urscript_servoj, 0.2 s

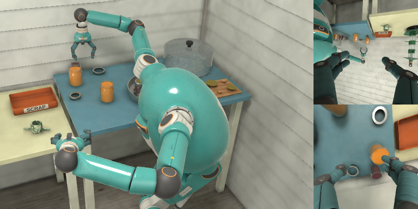R joints 130 123 -89 96 104 -104 3, 360 -568 177, 0 0 -100, 100 -3 0, 73, tips 0 -45 145, 12 45 147, -12 44 146. L joints 76 95 -36 98 -16 74 16, 462 212 249, -10 -93 -35, 99 -10 0, 77, tips 0 47 146, 12 -46 146, -12 -47 146. Torso joints 373. Base. Camera 460 1247 1058, -24 -80 -55, -97 25 5
servoj([2.2685, 2.1551, -1.5573, 1.6835, 1.8112, -1.8201, 0.0541]) # right
rq_move(108) # right
set_thumb([0.000, -0.045, 0.145]) # right
set_index([0.012, 0.045, 0.147]) # right
set_middle([-0.012, 0.044, 0.146]) # right
servoj([1.3255, 1.6495, -0.6317, 1.7082, -0.2844, 1.2926, 0.2757]) # left
rq_move(100) # left
set_thumb([0.000, 0.047, 0.146]) # left
set_index([0.012, -0.046, 0.146]) # left
set_middle([-0.012, -0.047, 0.146]) # left
set_torso([0.373])
set_base([0.000, 0.000, 0.0000])

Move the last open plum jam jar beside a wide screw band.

servoj([2.2692, 2.1568, -1.5565, 1.6860, 1.8112, -1.8193, 0.0551]) # right
rq_move(107) # right
set_thumb([0.000, -0.046, 0.145]) # right
set_index([0.012, 0.044, 0.147]) # right
set_middle([-0.012, 0.045, 0.146]) # right
servoj([1.3260, 1.6491, -0.6319, 1.7071, -0.2849, 1.2947, 0.2758]) # left
set_thumb([0.000, 0.048, 0.146]) # left
set_index([0.012, -0.047, 0.146]) # left
set_base([0.000, -0.006, 0.0703])
